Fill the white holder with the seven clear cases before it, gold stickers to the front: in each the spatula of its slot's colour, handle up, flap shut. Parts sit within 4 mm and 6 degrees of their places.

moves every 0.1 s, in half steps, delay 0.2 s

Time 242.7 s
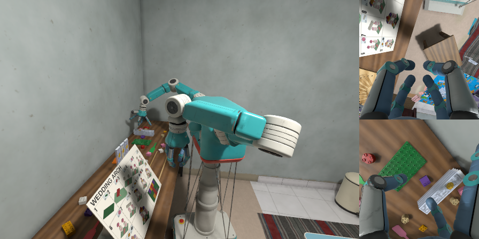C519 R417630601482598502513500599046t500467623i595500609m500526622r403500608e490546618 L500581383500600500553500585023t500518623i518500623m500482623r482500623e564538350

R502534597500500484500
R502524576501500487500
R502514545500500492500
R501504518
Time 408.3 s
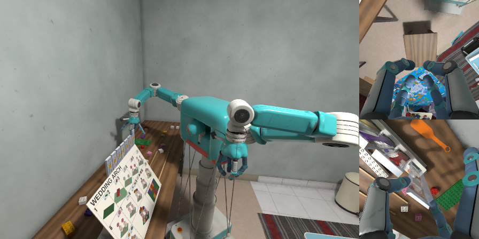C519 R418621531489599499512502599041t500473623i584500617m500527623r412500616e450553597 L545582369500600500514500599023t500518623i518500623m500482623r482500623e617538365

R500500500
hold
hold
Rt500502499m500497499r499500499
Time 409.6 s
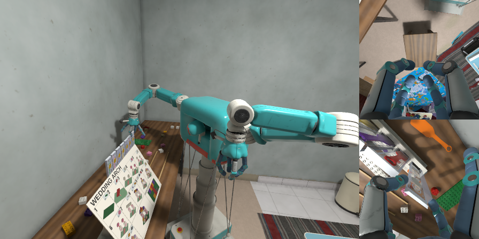C519 R418623530490599501512500599051t500468623i584500617m500532623r413500616e449554596 L545582369500600500514500599023t500518623i518500623m500482623r482500623e617538365

R502482499
R506456500i506500496r494500495
R508440500r494500495
R509438502i504500497r494500495
R506452500i504500497r494500495
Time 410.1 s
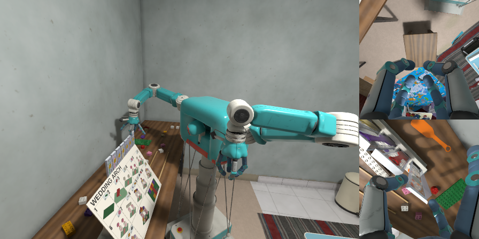C519 R419619530490599501512500599052t500468623i588500614m500533623r410500614e450552596 L545582369500600500514500599023t500518623i518500623m500482623r482500623e617538365

R502476501i504500497r497500497
R501492502r497500498
Ri502500498
Ri501500499
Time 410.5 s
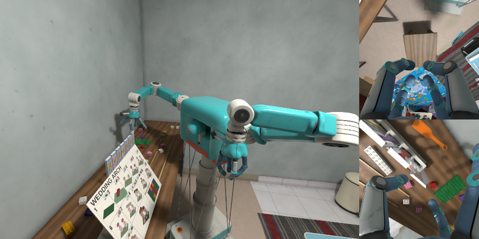C519 R420610530490599501512500599052t500468623i594500610m500533623r405500610e451549597 L545582369500600500514500599023t500518623i518500623m500482623r482500623e617538365

hold
Rt500496501m500504501r499500499
Rt500485503m500515503
Rt500471503m500528503
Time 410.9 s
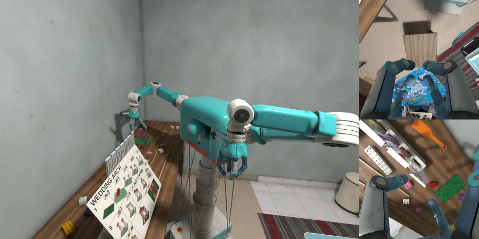C519 R420610530490599501512500599052t500468623i596500608m500533623r405500610e451549597 L545582369500600500514500599023t500518623i518500623m500482623r482500623e617538365

Rt500467500m500532500
Rt500475498m500528497
Rt500485497
Rt500492498
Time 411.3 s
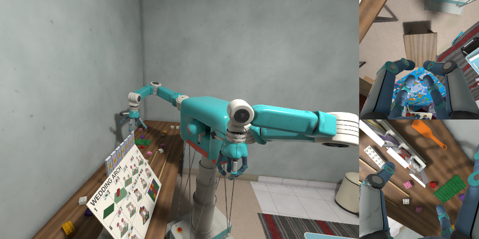C519 R420610530490599501512500599110t500437626i596500608m500560626r405500610e451549597 L545582369500600500514500599023t500518623i518500623m500482623r482500623e617538365

hold
R500498500t500501499m500499499
R484506494500504500500t500511500m500490500
R463520487500510500500t500513500m500488500
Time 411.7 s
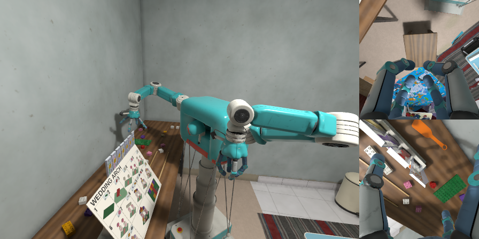C519 R420610530490599501512500599126t500426623i596500608m500572623r405500610e451549597 L545582369500600500514500599023t500518623i518500623m500482623r482500623e617538365

R441532483499518498500t500512500m500488500
R424538479499526498500t500508500m500489500
R433522483500530500500t500506500m500489500
R455496494498532501500t500505500m500489500
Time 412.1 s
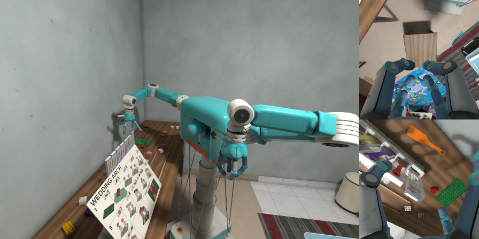C519 R410615527491600502522500598106t500440624i596500608m500559623r405500610e447553593 L545582369500600500514500599023t500518623i518500623m500482623r482500623e617538365

R486460510498530501500t500505500m500489500
R515430525498530501500t500506499m500489497
R537408536499532498500t500507499m500488494
R546396539499532498500t500508500m500488491
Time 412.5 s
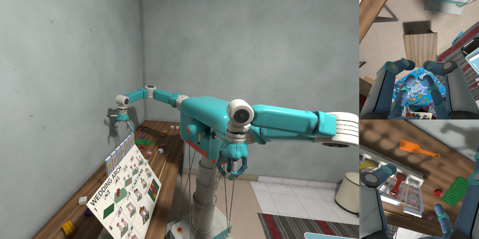C519 R402612527492600503544501590087t500447624i596500608m500547623r405500610e443555588 L545582369500600500514500599023t500518623i518500623m500482623r482500623e617538365

R551392542499530498500t500508499m500487490
R553390543499530498500t500508497m500489493
R553390542498530499500t500509494m500489496
R553392542498530499500t500511491m500490498
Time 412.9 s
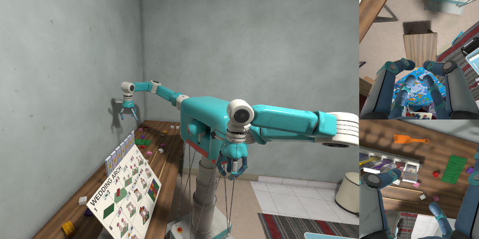C519 R412590536494600504564501577062t500456623i596500608m500532614r405500610e450547595 L545582369500600500514500599023t500518623i518500623m500482623r482500623e617538365

R553392542499530498500t500512491m500494500
R550394540499532496500t500510494m500495500
R538420531499528496500t500508497m500496500e521474507
R520452519499522498500t500506499e518476505
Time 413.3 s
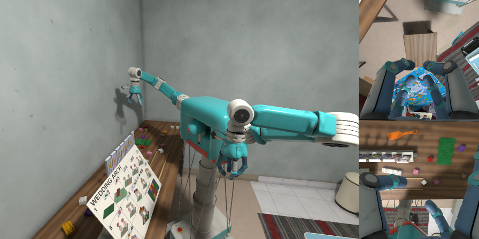C519 R424566545495600504580501560039t500469613i596500608m500522611r405500610e458540601 L545582369500600500514500599023t500518623i518500623m500482623r482500623e617538365

R511470511500518500500t500505499e516480504
R506486509499520498500t500505500e513484503
R494512500499524498500t500503499m500498499
R476544490498528501500t500505497i498500502m500493496r501500500
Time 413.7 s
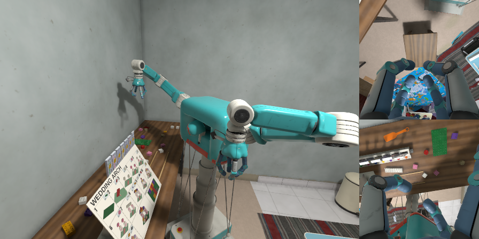C519 R428556549497600504589501545028t500477611i596500608m500519611r405500610e462535602 L545582369500600500514500599023t500518623i518500623m500482623r482500623e617538365

R457576479498530501500t500501500i501500500m500499500r499500499
R448596471498532499500t500503499i498500502m500495498r499500499
R445604467498532499500t500501502i501500500m500503502r497500497
R445606467498530501500t500501501
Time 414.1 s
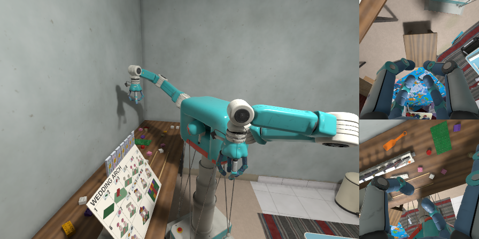C519 R422569546499600504597500525021t500481610i596500608m500515609r407500611e462536602 L545582369500600500514500599023t500518623i518500623m500482623r482500623e617538365

R446606469498530501500r497500497
R446604469498530501500e461514463
R444606468498530501500
R445604467499530502500
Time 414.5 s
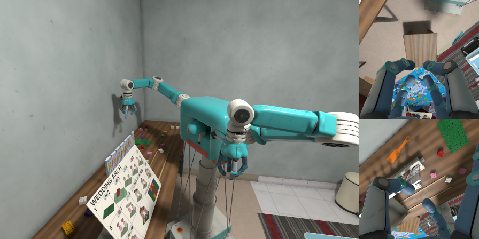C519 R410593539500600503600500501022t500482611i596500609m500517611r407500611e454539597 L545582369500600500514500599023t500518623i518500623m500482623r482500623e617538365

R448606469499532502500m500501500
R450606468498532501500
R458606468496530501500
R470608467496530501500
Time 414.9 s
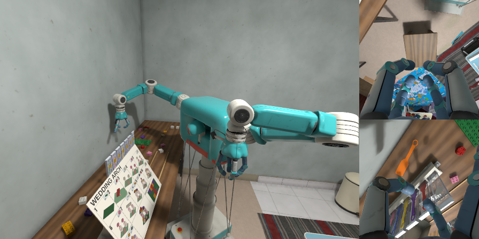C519 R398617532500600502597500478023t500482611i596500608m500518611r407500611e444545586 L545582369500600500514500599023t500518623i518500623m500482623r482500623e617538365

R484608465498530501500e469548448
R493598467499528502500e477542454
R499576473499522502500
R504550484498514501500
